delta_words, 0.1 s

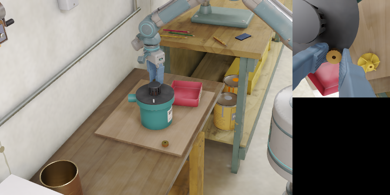R -20 845 1409, 1 100 0, -57 0 82, 26. Base. Camera 1017, -4 55 83, 100 6 0

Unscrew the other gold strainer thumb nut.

R right 1 near 1 ccw 1 close 25 B500500500
